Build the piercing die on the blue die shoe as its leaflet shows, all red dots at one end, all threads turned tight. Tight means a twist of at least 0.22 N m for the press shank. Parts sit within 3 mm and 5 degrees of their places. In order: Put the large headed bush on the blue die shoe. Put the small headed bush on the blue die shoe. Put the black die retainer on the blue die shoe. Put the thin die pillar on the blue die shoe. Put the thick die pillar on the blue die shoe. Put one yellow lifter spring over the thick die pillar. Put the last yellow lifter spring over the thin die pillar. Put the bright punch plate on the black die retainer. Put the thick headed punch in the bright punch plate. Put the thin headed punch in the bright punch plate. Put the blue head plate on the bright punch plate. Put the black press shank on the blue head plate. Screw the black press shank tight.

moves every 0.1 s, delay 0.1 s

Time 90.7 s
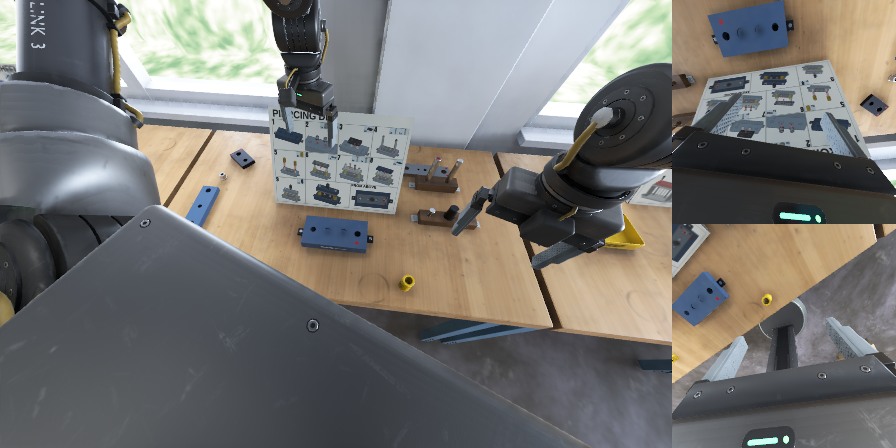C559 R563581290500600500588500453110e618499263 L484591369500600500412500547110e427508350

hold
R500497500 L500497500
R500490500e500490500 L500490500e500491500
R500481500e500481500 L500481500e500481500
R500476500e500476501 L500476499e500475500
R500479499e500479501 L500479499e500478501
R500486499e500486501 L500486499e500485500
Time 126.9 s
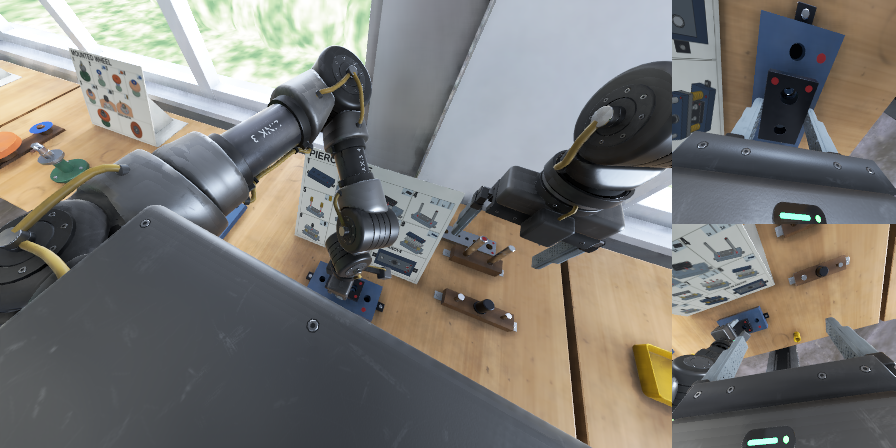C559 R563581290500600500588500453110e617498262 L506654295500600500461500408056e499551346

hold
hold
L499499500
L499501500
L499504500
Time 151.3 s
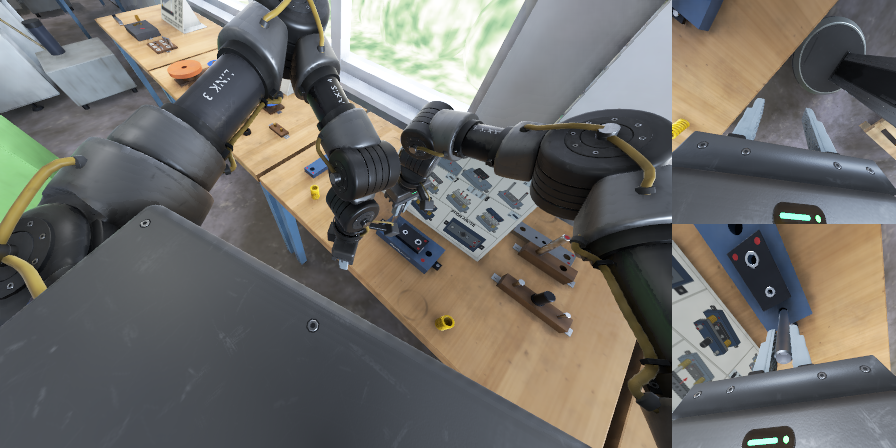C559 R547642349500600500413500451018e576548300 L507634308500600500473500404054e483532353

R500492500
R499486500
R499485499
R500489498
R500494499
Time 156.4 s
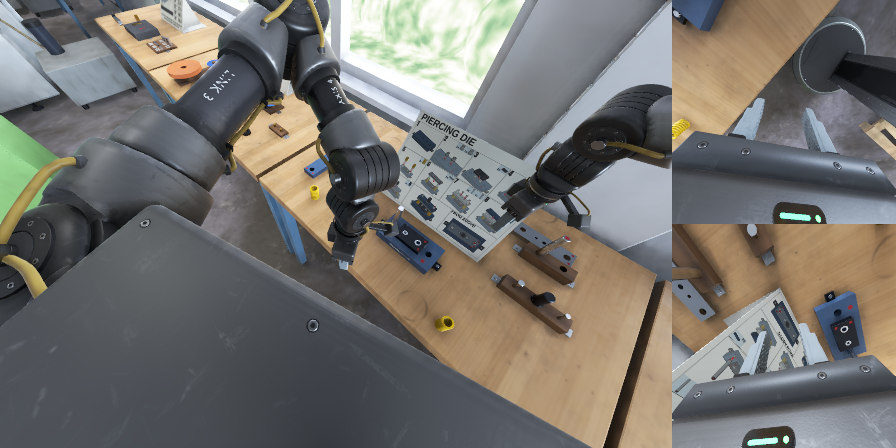C559 R613624326500600500413500451042e628532271 L507635308500600500473500404054e482532353

R560498494
R560498496
R559498497
R558500498
R555502498
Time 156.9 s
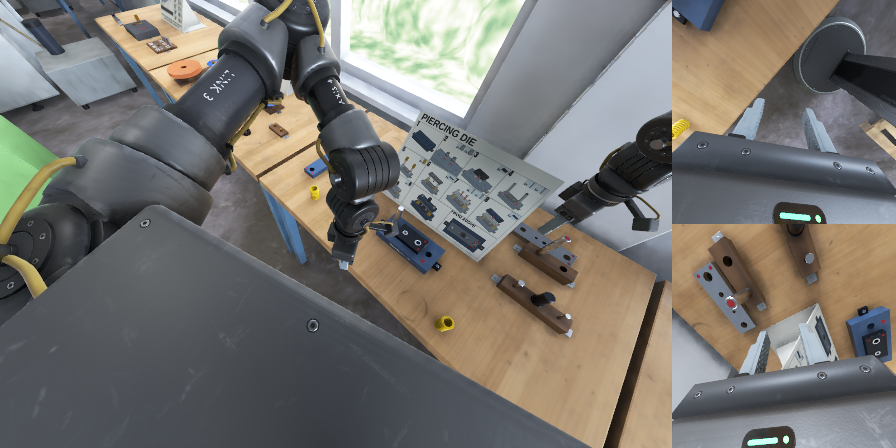C559 R641624324500600500413499451042e632533267 L507635308500600500473500404054e482532353

R549507498
R541512498
R527514498
R513512499
R504507500
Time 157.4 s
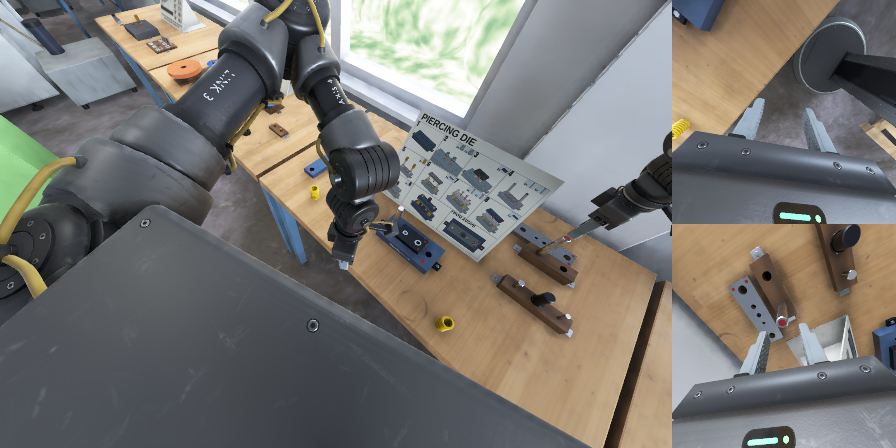C559 R658628323500600500413500451042e630540270 L507635308500600500473500404054e482532353

hold
hold
hold
hold
R500505499
R499512499
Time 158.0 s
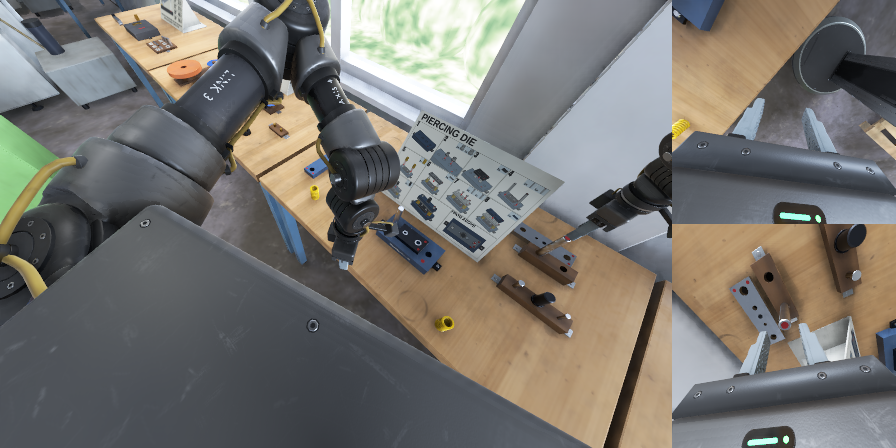C559 R658629323500600500413500451042e630541270 L507635308500600500473500404054e482532353

R499521499e501518501
R499527500501501500500e501526501
R499531500e499528502
R500529500e497523503
R500524500e496518503
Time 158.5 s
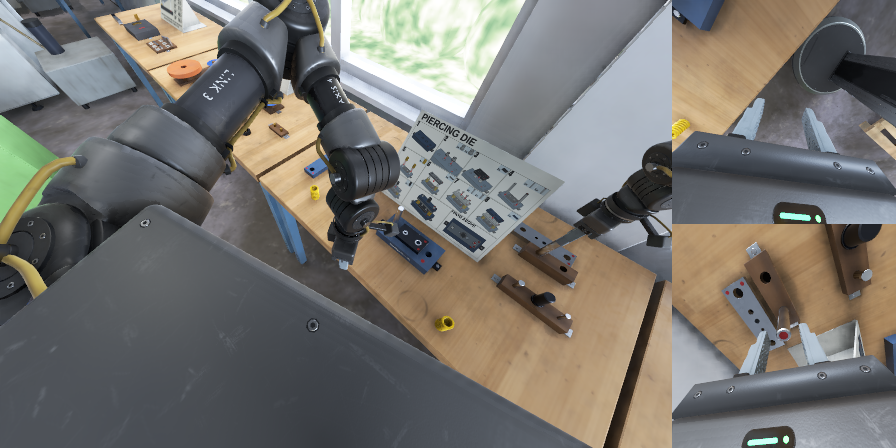C559 R658641323500600500412500452042e629552271 L507635308500600500473500404054e482533353

R500514500
hold
hold
R500500499
R500500500500500500460
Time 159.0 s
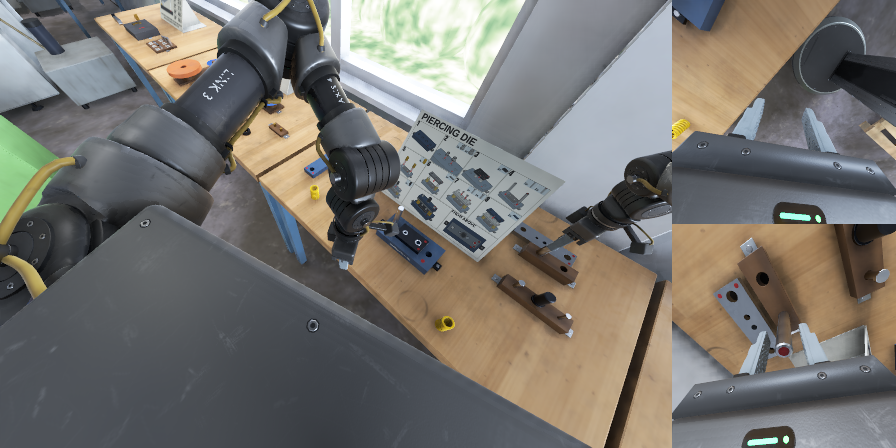C559 R658645323500600501412500452042e629554272 L507634308500600500473500404054e482532353

R500500500500500500460
R500500500500500500460
R500500500500500500462
hold
hold
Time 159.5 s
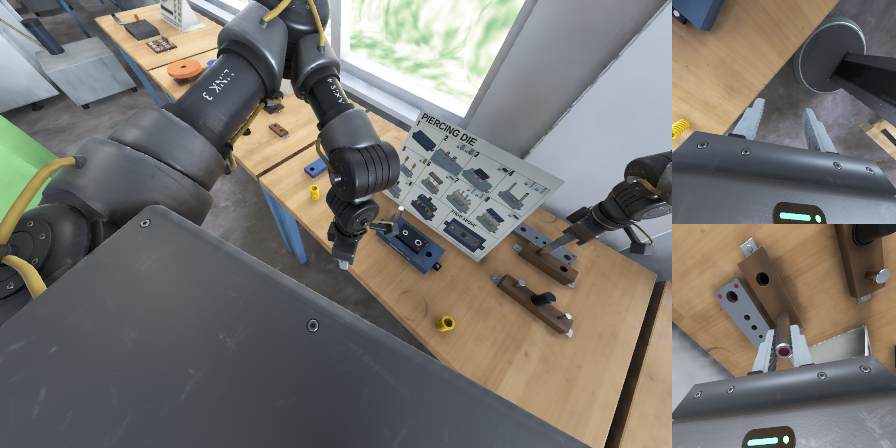C559 R658645323500600500412500452020e629554272 L507634308500600500473500404054e482532353

hold
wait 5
R499494500
R499486500
R500473501
R499465500
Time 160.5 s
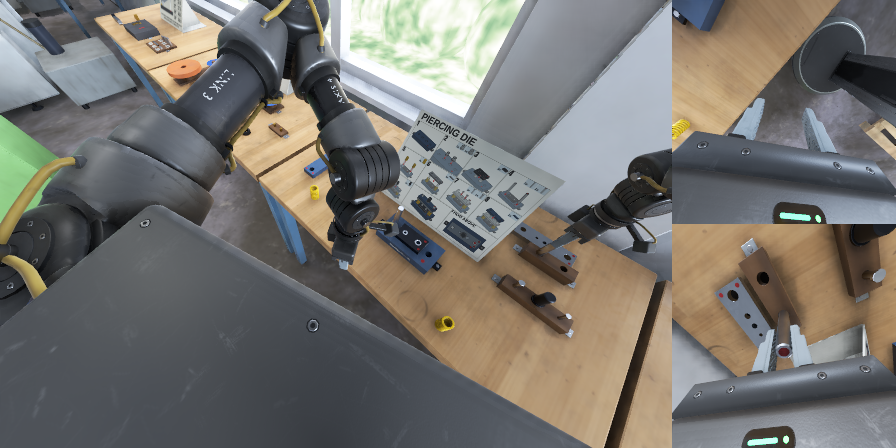C559 R658641323500600500412500452019e629550271 L507634308500600500473500404054e482532353

R491458498
R482458495
R466466492
R454478488
R444489487
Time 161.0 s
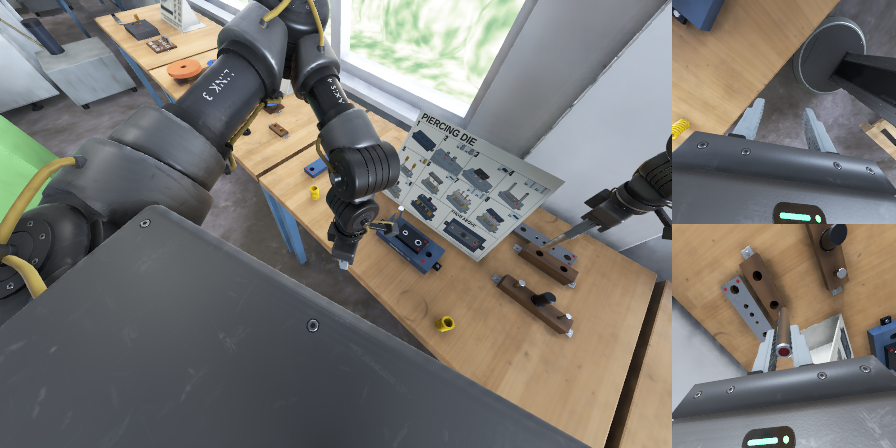C559 R647625321501600501412501452019e636537263 L507634308500600500473500404054e482532353

R441495487e507490488
R439501489e501490496
R439502491e496493504
R439503494e492499511
R439503498e488502517
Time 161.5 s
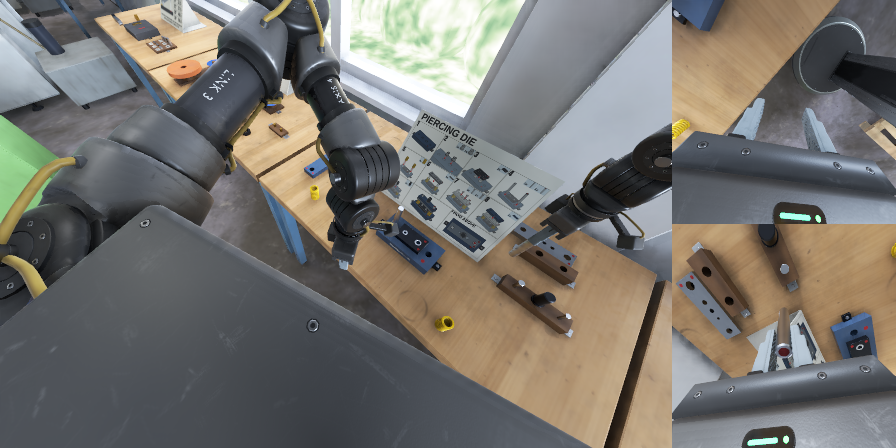C559 R620625316501600501412501452019e636534261 L507634308500600500473500404054e482532353

R439504502e483503523
R439503505e476497528
R440503508e471494531
R441503510e468496532
R444504512e466501532
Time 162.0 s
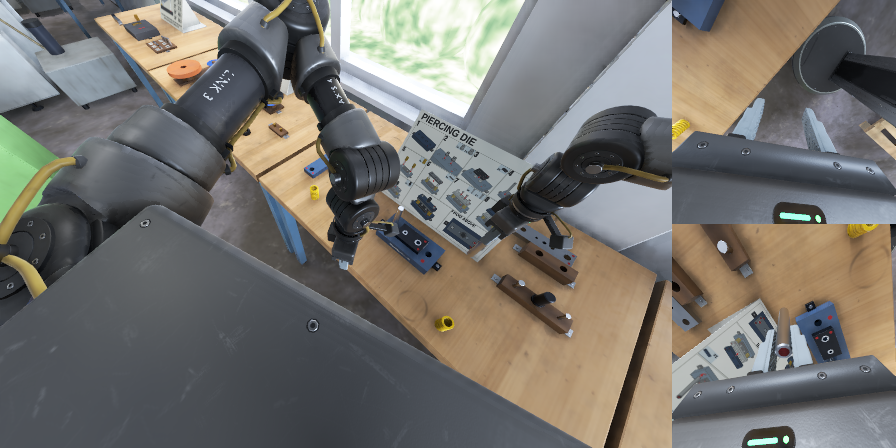C559 R591627318500600500412501452019e625533274 L507634308500600500473500404054e482532353

R447508511e468506529
R457513510
R467517507
R482518504
R493515501
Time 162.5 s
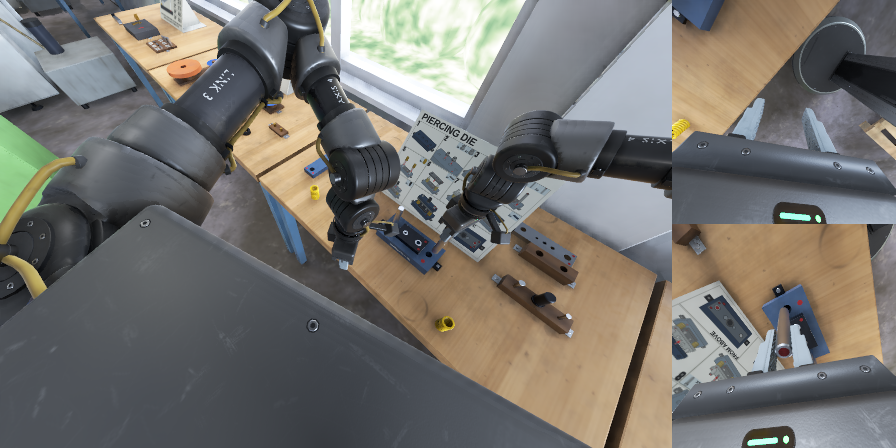C559 R573634322500600500412500452019e613538284 L507634308500600500473500404054e483532353

R499510499
R501505499
R500502500
hold
hold
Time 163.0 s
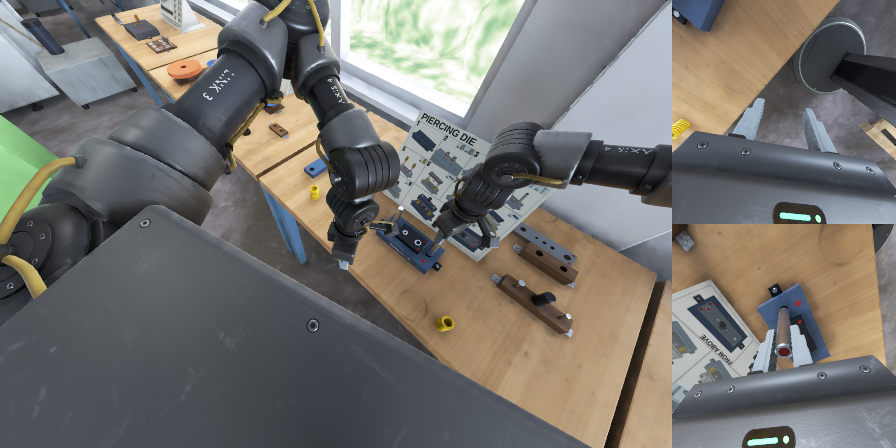C559 R572637322500600501412500452019e612541285 L507634308500600500473500404054e482532353

hold
R500499499
hold
hold
R500499499
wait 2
R500500499
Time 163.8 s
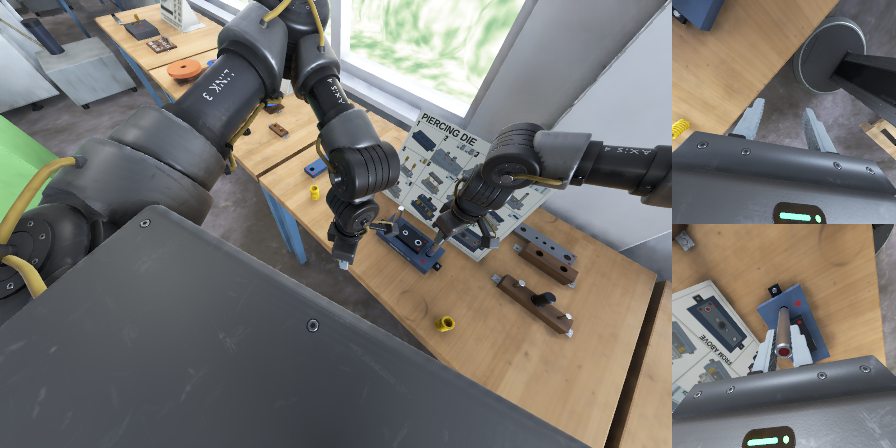C559 R572637322500600501412500452019e613541285 L507634308500600500473500404054e482532353

R500501499
R500504499
R499506500
R499510500
R499511500
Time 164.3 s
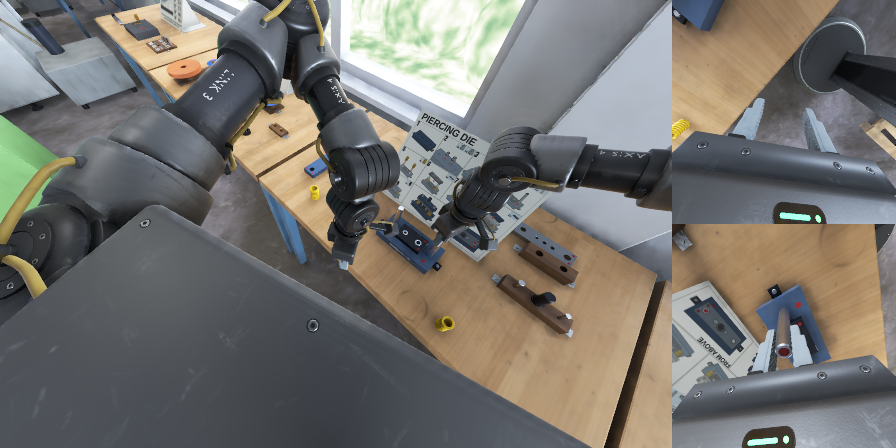C559 R572640322500600501412500452019e612543285 L507634308500600500473500404054e482532353

R500513499
R500512499
R500509499
R500506499
hold
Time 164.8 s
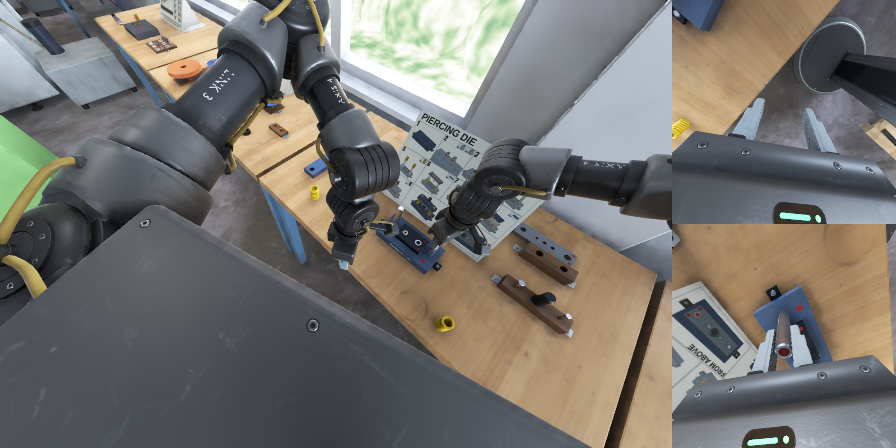C559 R572645322500600501412500452019e612547286 L507634308500600500473500404054e482532353

R500500499499500500500
hold
hold
R500501499499500500513
hold
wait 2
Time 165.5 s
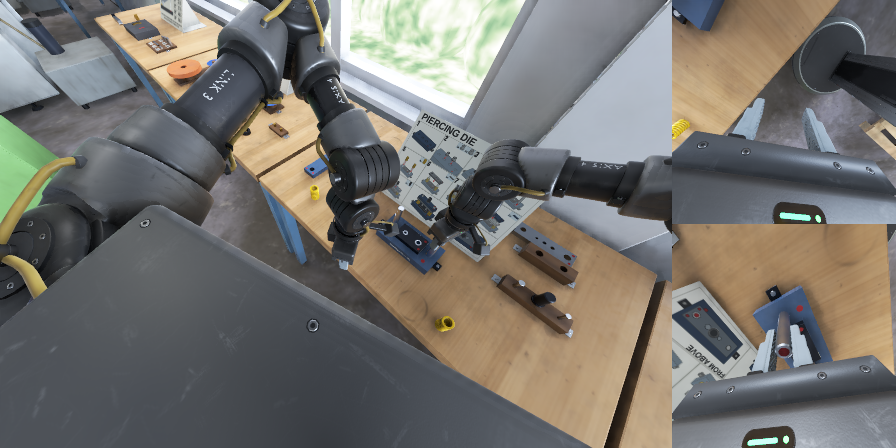C559 R572646322500600500412500452030e612547286 L507634308500600500473500404054e482532353

hold
hold
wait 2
R499499501
hold
hold
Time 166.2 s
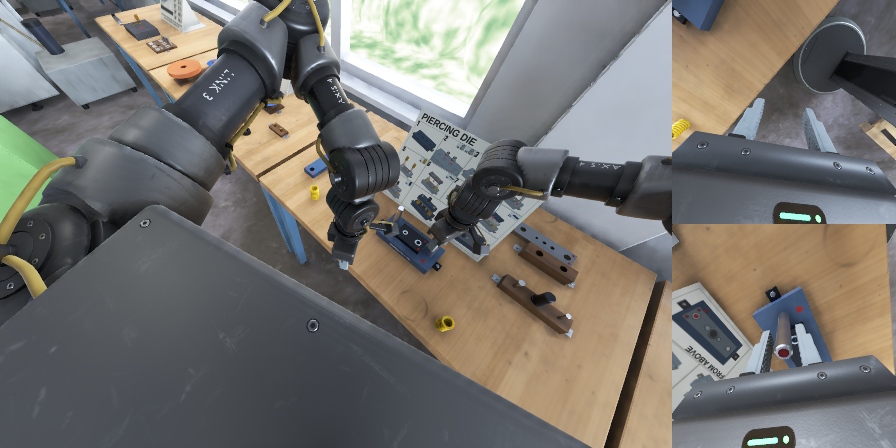C559 R572646322500600500412500452032e612547286 L507634308500600500473500404054e482532353

hold
R500492499
R500483499
R500470498
R500465494500500500522
R500471481
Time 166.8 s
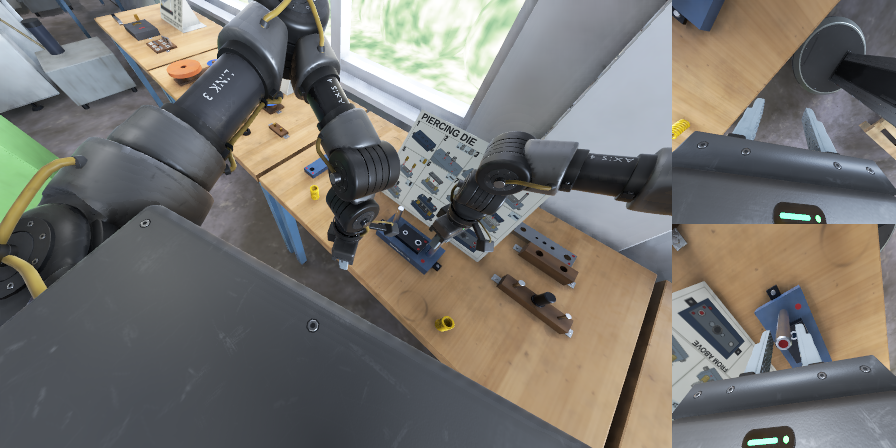C559 R572638322500600500412500452032e613541285 L507634308500600500473500404054e482532353

R501483465e518485485
R501499450e522497483
R501509443e520504484
R501517440
R501520440
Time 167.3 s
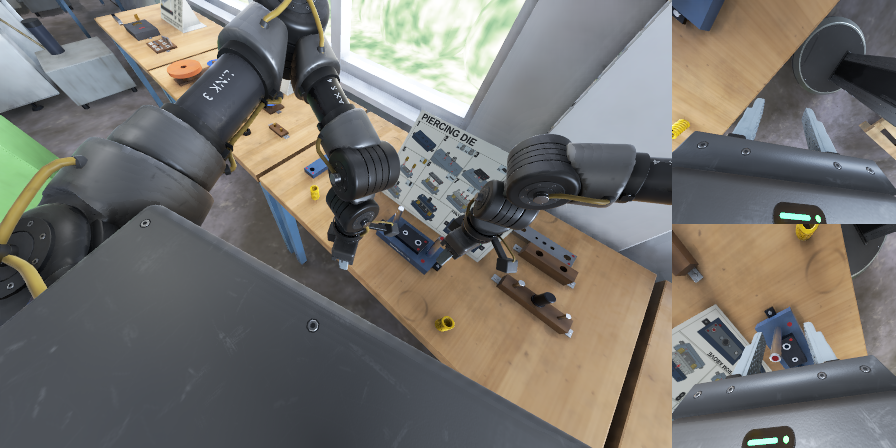C559 R573634302500600500412500452054e622539278 L507634308500600500473500404054e482532353

R500520443
R499521446
R500523453
R500525461500499500500
R500522474
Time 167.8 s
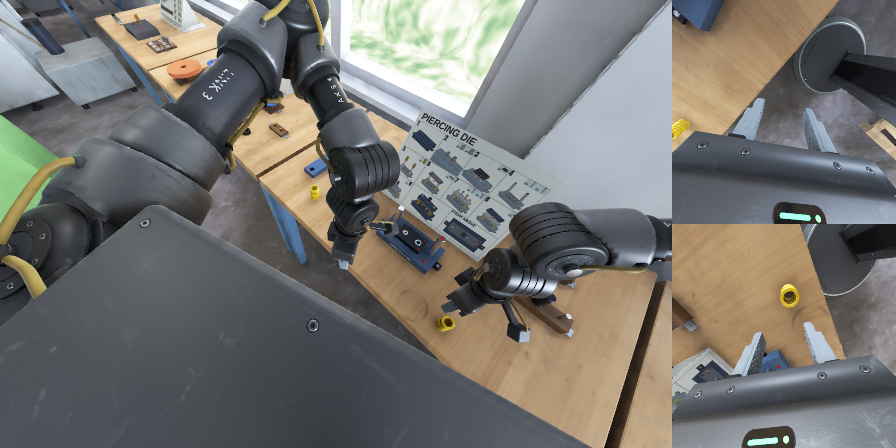C559 R573644277500600500412500452054e628550273 L507634308500600500473500404054e482532353

R500516487
R500509496
hold
hold
hold
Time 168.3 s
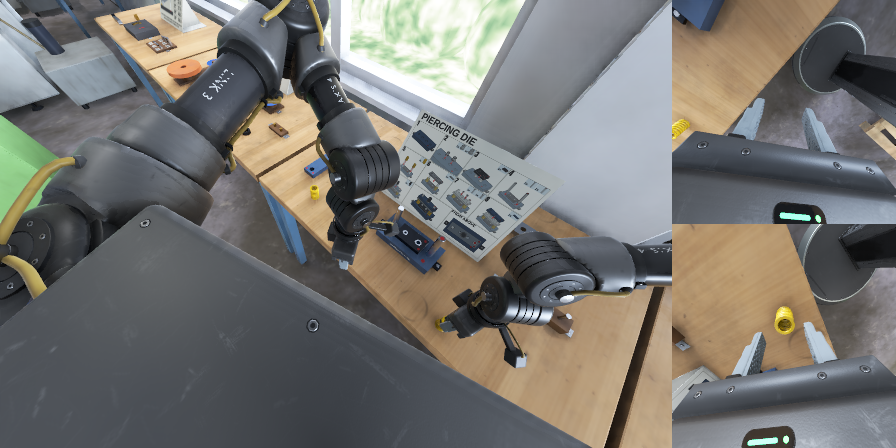C559 R573650272500600500413500451054e628555273 L507634308500600500473500404054e482532353

R499511500e497506502
R499523500e497518500
R499528500
R500524500
R500514500
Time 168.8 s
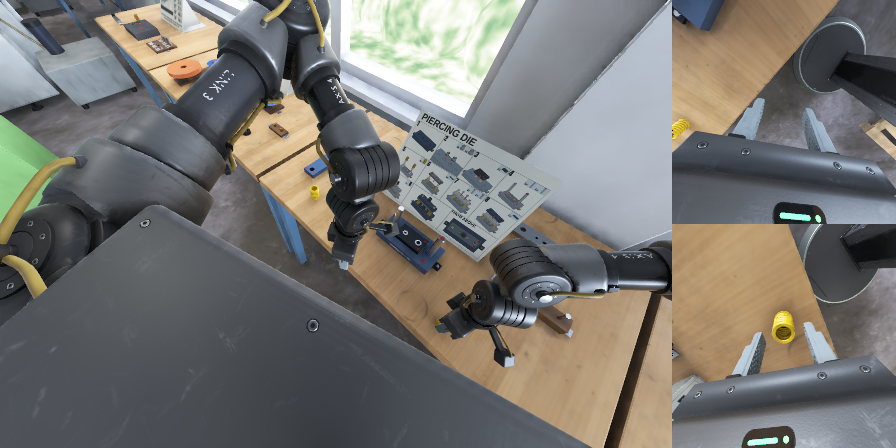C559 R573659272500600500413500451054e627563272 L507634308500600500473500404054e482532353

hold
hold
R499500500500500500460
R500500500500500500460
R500500500500500500460
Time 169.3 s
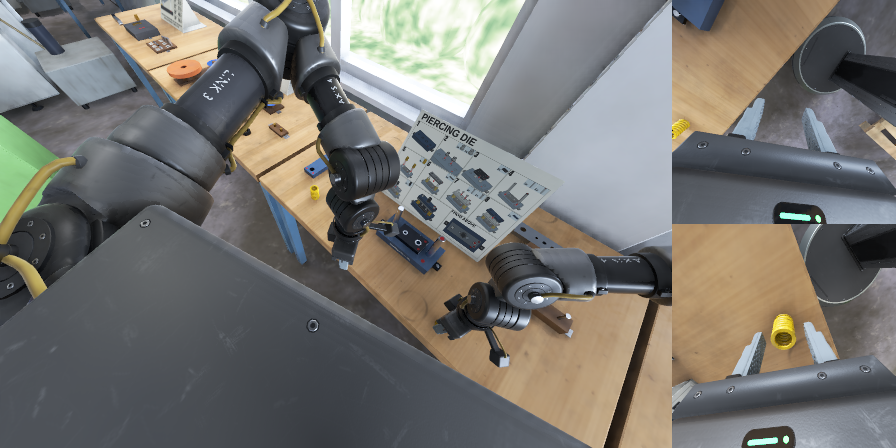C559 R573661272500600500413500451054e627564272 L507634308500600500473500404054e483532353

hold
R500500500500500500461
hold
hold
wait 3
R500493502
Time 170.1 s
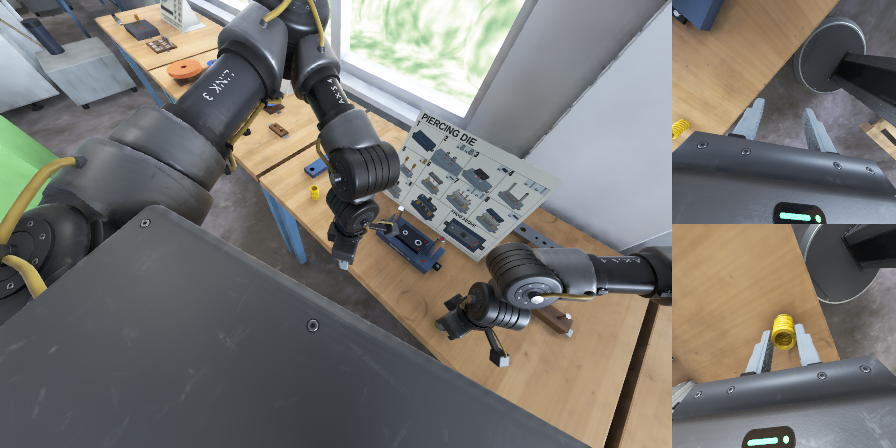C559 R573661272500600500413500451031e627564272 L507634308500600500473500404054e482532353

R500484506
R500471517
R500463528
R500458539
R499459544
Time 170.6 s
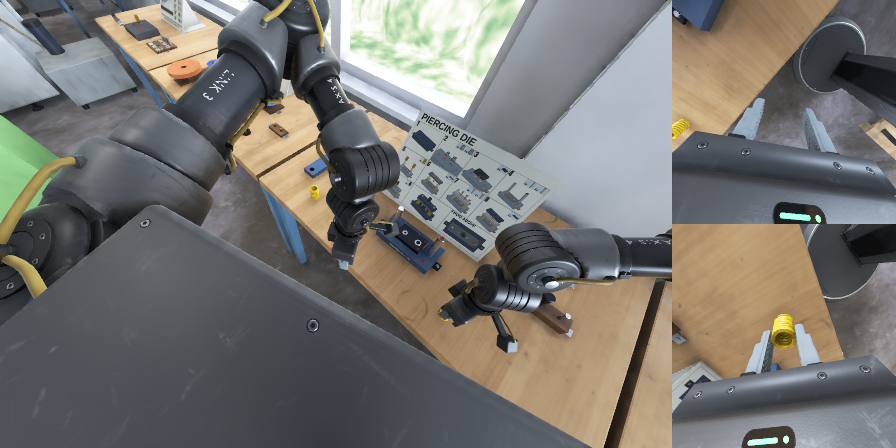C559 R573648281500600500413500451031e626552274 L507634308500600500473500404054e482532353

R499461547
R500463547
R501463548e486467508
R500463548e485468508
R499465548e483472509
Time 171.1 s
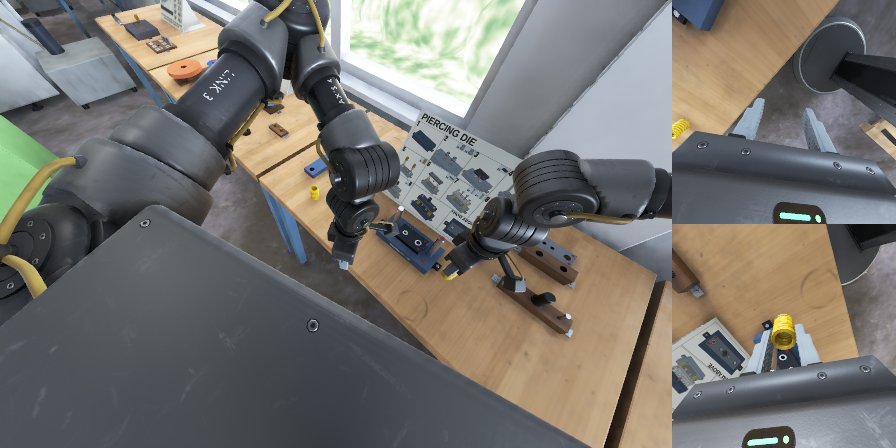C559 R572630304500600500413500451031e621535278 L507634308500600500473500404054e482532353

R499469546e479472510
R500480540e479476510
R500491533e481485510
R500503520
R501509509
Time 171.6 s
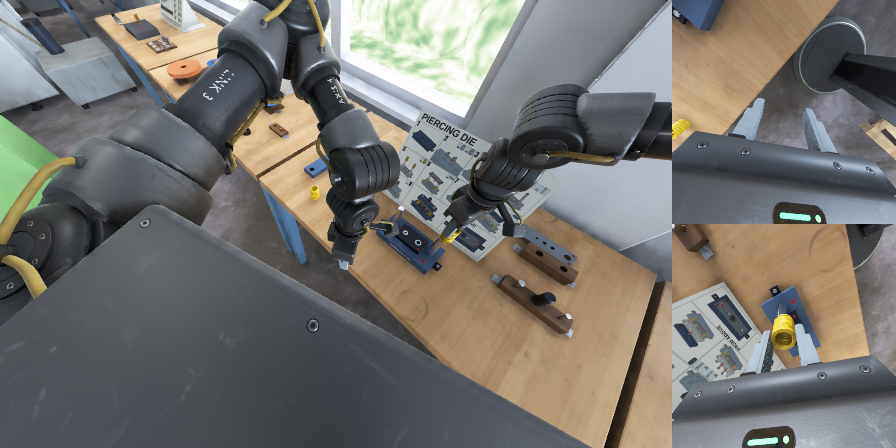C559 R572622321500600500413500451031e612527282 L507634308500600500473500404054e483532353

R501510502
R501507500
hold
hold
hold
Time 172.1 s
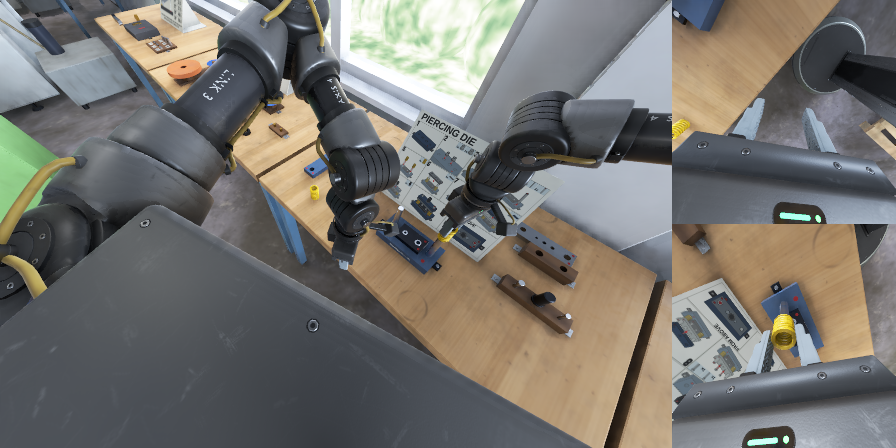C559 R572625322500600500413500451031e612529283 L507634308500600500473500404054e482532353

R500501500
R500503500
R500507499
R499510499
R499517500
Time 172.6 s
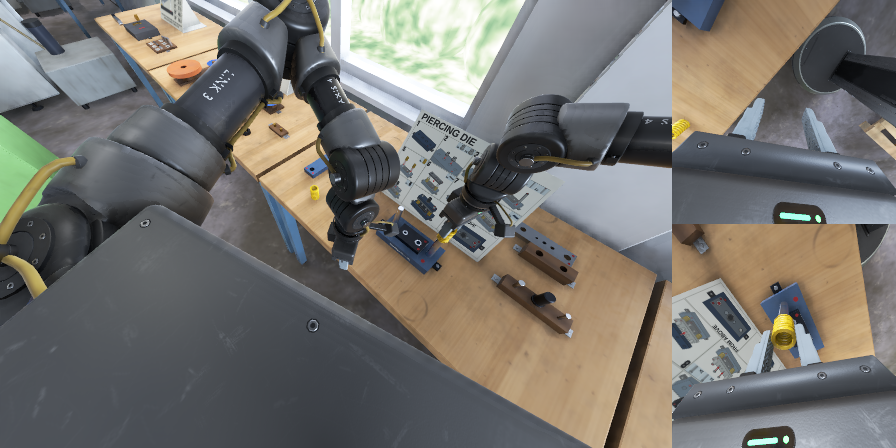C559 R572627322500600500413500451031e612531284 L507634308500600500473500404054e482532353

R500524500
R500531500
R500534500
R500536500
R500535499
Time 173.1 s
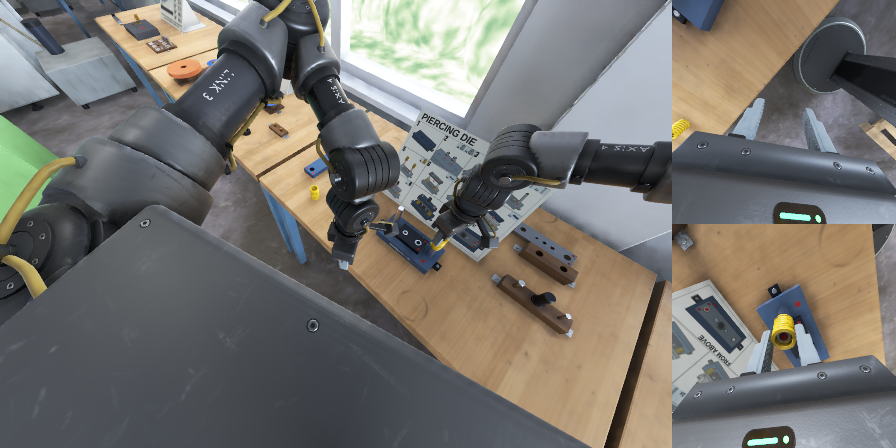C559 R572641322500600500413500451031e611541286 L507634308500600500473500404054e482532353

R500532499
R499527499
R500519500
R500511500
R500504500
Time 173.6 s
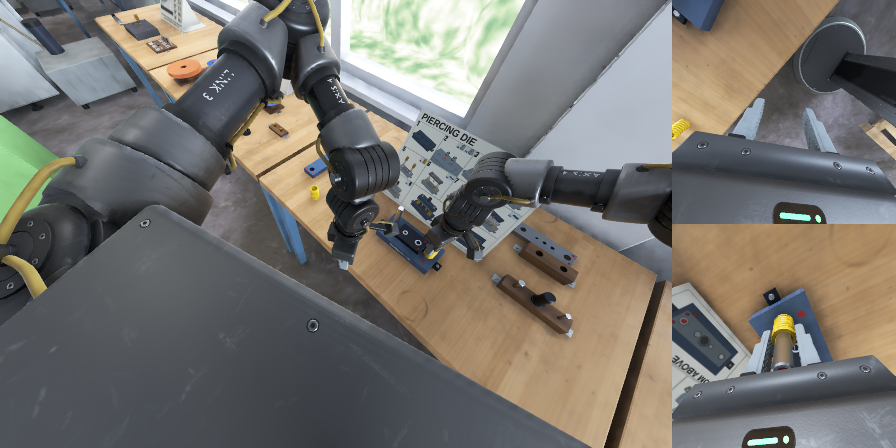C559 R572653322500600500413500451031e610550287 L507634308500600500473500404054e482532353

hold
hold
R500500500500500500513
hold
hold
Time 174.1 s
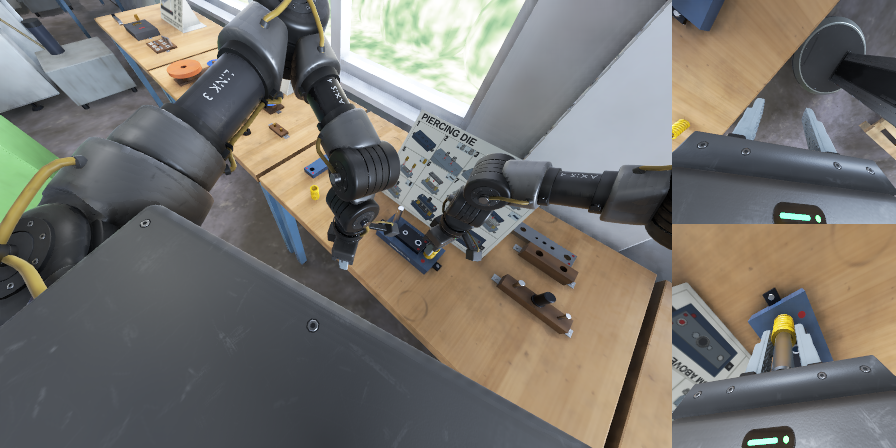C559 R572653322500600500413500451044e610550287 L507634308500600500473500404054e482532353

hold
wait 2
R500493500
R501484498500500500519
R507474493500499500500e510477493
R515470484500497500500e517472487
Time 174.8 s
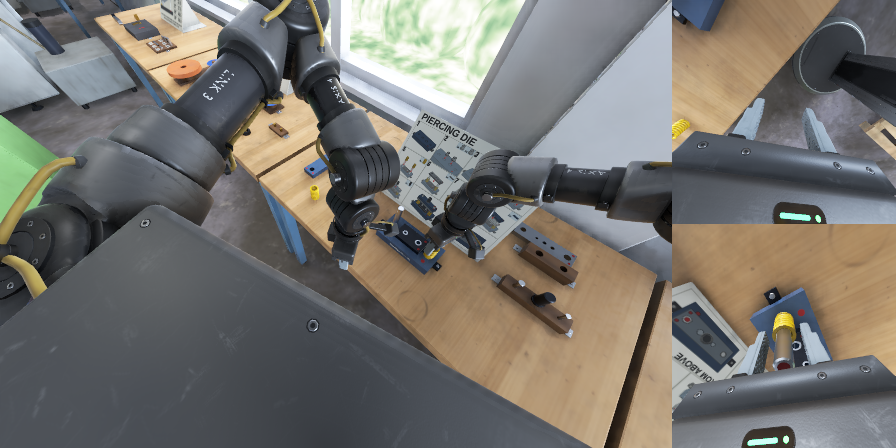C559 R573648321500600500413500451059e612546286 L507634308500600500473500404054e482532353

R526473473500495500500
R534481465499494500500
R541489461499494500500
R544492463500494500500
R547493466500494500500
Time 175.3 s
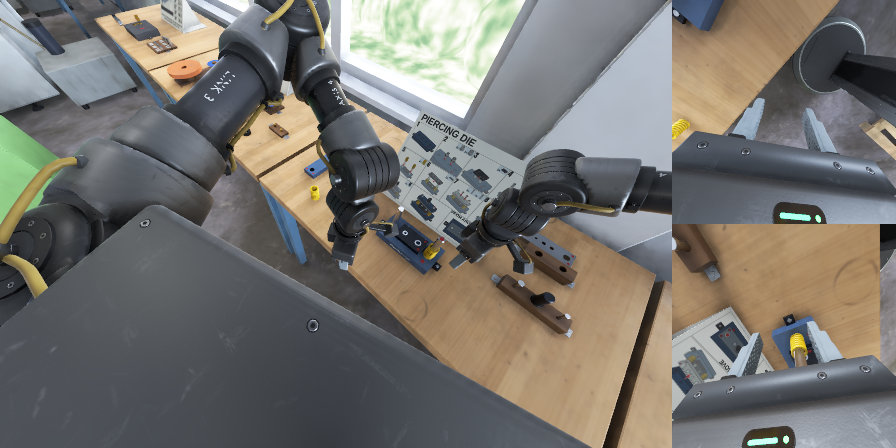C559 R589640306500600500418500443063e628538272 L507635308500600500473500404054e482533353

R549493470499494500500
R553492475499494500500
R554493479500494500500e526490457
R556493483500495500500e523492458
R554493486500495500500e521501460
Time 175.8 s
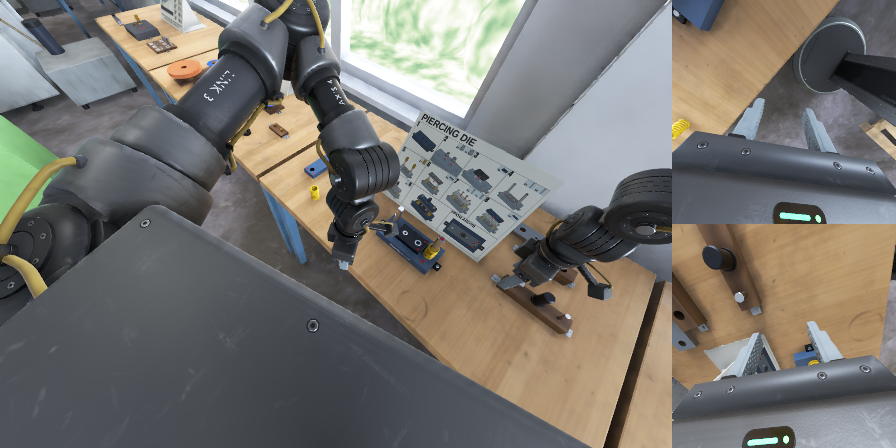C559 R614636295500600500424500435063e642533252 L507634308500600500473500404054e482532353

R546494490499495500500e517506468
R535496493e511504478
R519498496500498499500
hold
R500500500
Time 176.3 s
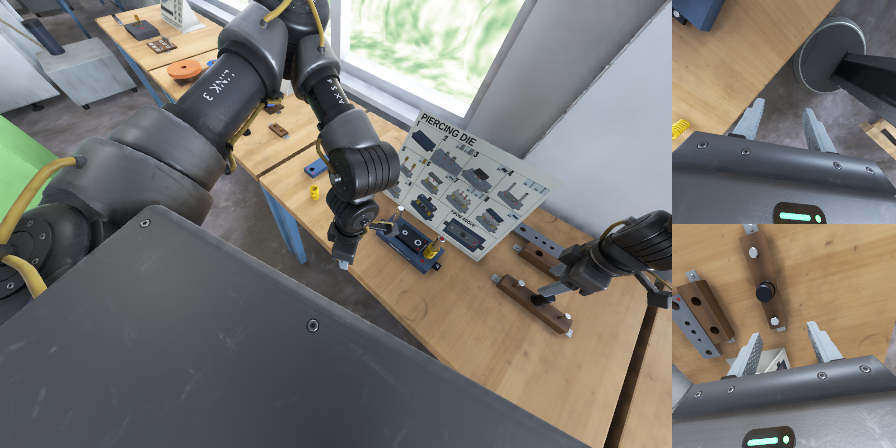C559 R629634292500600500427500431063e647535242 L507634308500600500473500404054e482532353

hold
hold
hold
B501500500
B509500500
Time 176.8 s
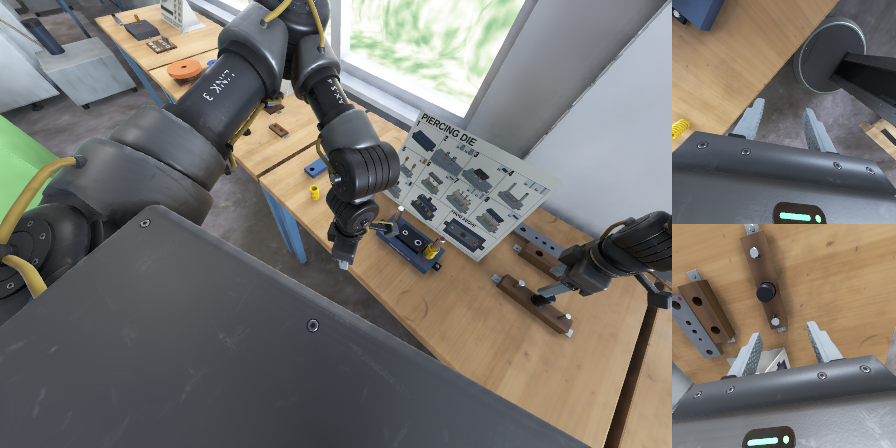C559 R629634292500600500427501432063e647535242 L507634308500600500473500404054e482532353

B524500500
B539500500
R503503506499500501500 B548500500
B549500500
B541500500
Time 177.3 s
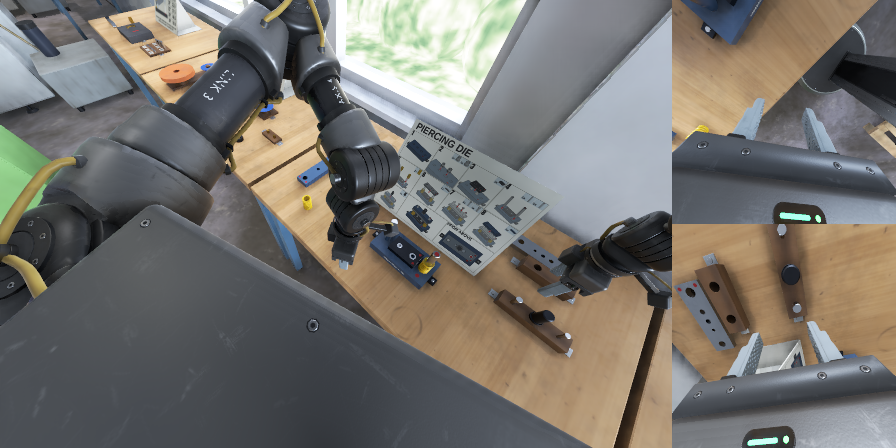C559 R628635291500600500427500432063e647535241 L507635308500600500473500404054e482532352

B526500500
hold
hold
hold
hold
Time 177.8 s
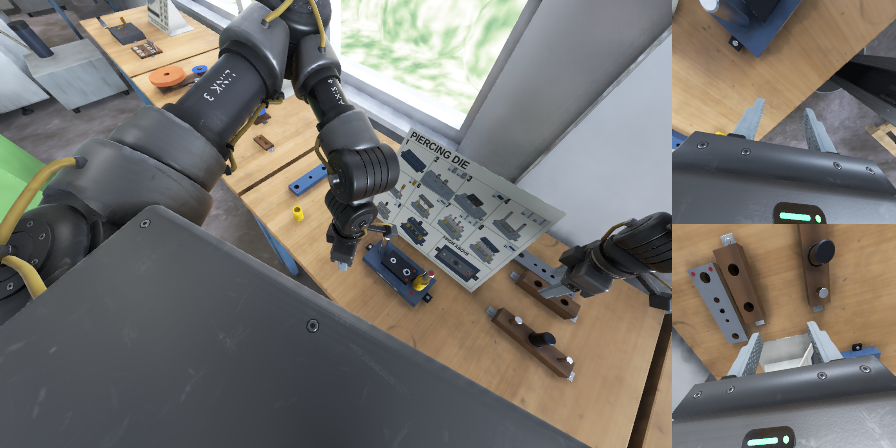C559 R628634291500600500427500432063e647535241 L507634307500600500472500404054e483532352

hold
hold
hold
hold
hold
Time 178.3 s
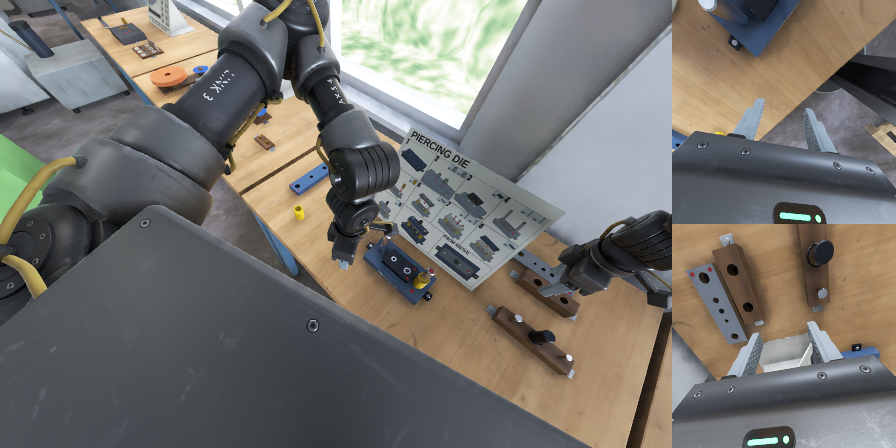C559 R628635291500600499427499432063e647535241 L507635308500600500473500404054e482532351

hold
hold
R509497503 L495503511
R519493504 L488504521
R534494505 L477506533
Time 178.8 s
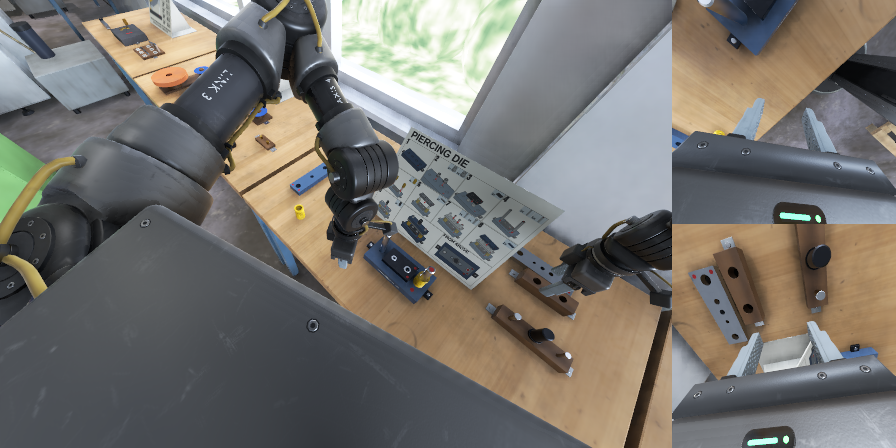C559 R631633292500600500427500432063e647534241 L505635311500600500473500404054e478533354

R544499508 L469507540
R550506516 L465508546
R549511526e494516521 L465509549e432505511
R542517536e488522534 L466509550e435504506
R532521540 L467509548e435510503
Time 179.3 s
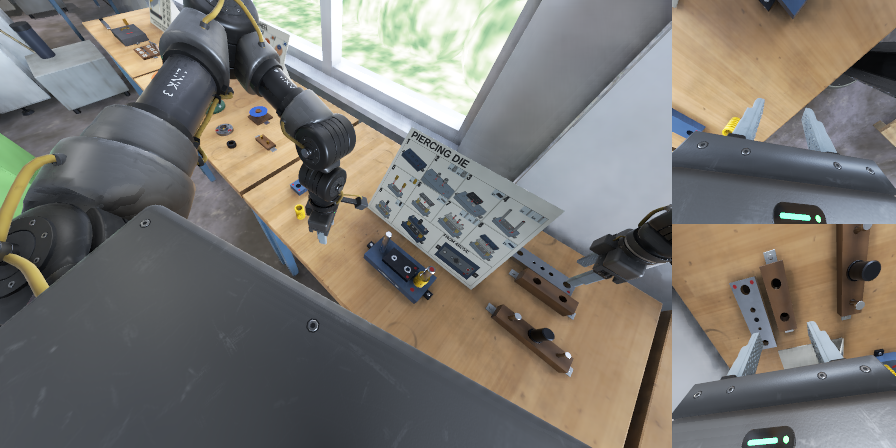C559 R653636301499600500427499432063e646539247 L490639332500600500473500404054e448536361

R522528535 L467509547e439516499
R514535526 L466510546
R507540516 L466510545
R504541509 L469511543e460511493
R502533503e492528509 L474515538e468518493
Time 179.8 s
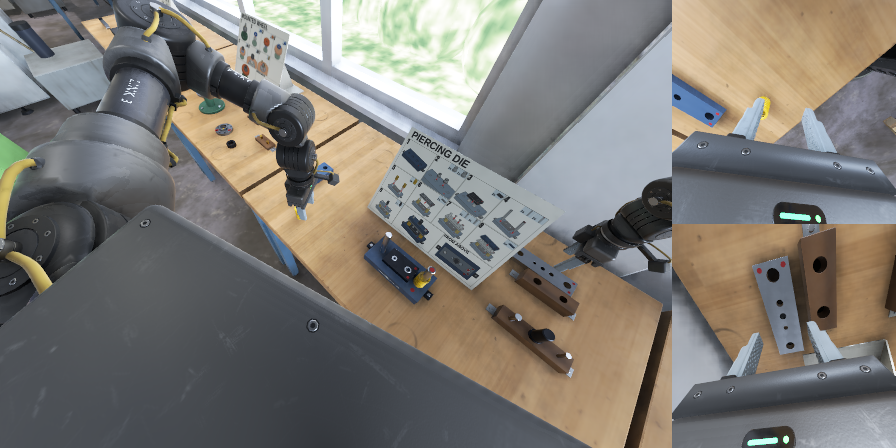C559 R660652313500600499427499432063e637554262 L475644353500600500473500404054e423542359

R501522501e496521504 L478518531
L486517520
L493513510
R500500500 L498507502
hold
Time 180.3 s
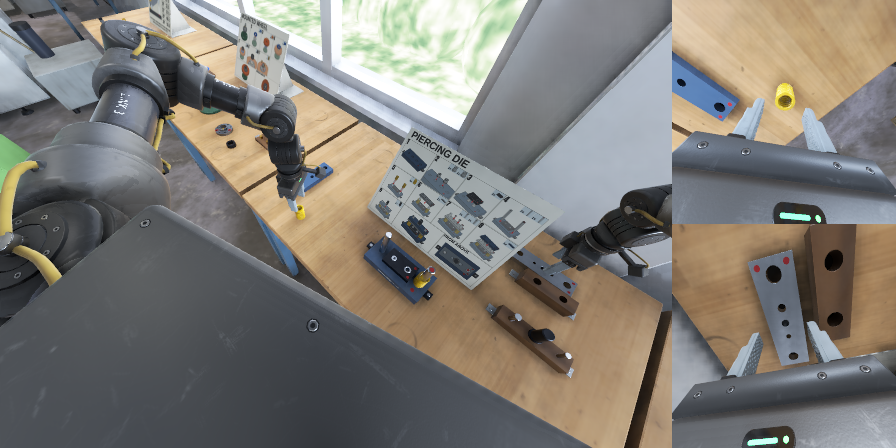C559 R660657313500600500427500432063e636559263 L468651362500600500473500404054e417548357

hold
L500500500
hold
L499506500
L499517499
L500525499
